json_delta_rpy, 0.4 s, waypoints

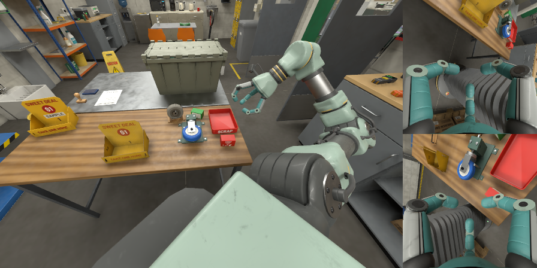R 297 -496 1082, 46 45 -76, -55 -53 -64, 47, tips 0 -31 132, 27 16 133, -28 15 132. L 402 248 1079, 21 -68 -71, 20 -68 71, 43, tips 0 29 133, 25 -15 132, -26 -15 133. Base. Head -45 47. Camera 76 -61 1405, 49 -48 -73, -70 -71 0

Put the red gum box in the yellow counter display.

{"right": {"position": {"x": 0.6, "y": 2.9, "z": 1.3}, "rotation": {"roll": -0.1, "pitch": 0.0, "yaw": 0.0}, "thumb": {"thumb_x": 0.0, "thumb_y": 0.3, "thumb_z": -0.3}, "index": {"index_x": 0.1, "index_y": 0.0, "index_z": -0.1}, "middle": {"middle_x": -0.1, "middle_y": 0.1, "middle_z": -0.1}}, "left": {"position": {"x": 0.6, "y": 3.0, "z": -1.0}, "rotation": {"roll": -0.2, "pitch": 0.1, "yaw": 0.0}, "thumb": {"thumb_x": 0.0, "thumb_y": -0.1, "thumb_z": 0.0}, "index": {"index_x": 0.0, "index_y": -0.4, "index_z": 0.3}, "middle": {"middle_x": 0.0, "middle_y": 0.1, "middle_z": 0.1}}, "base": {"forward": -14.2, "left": -19.6, "turn_left": 0.9}, "head": {"pan": 0.1, "tilt": 0.0}}
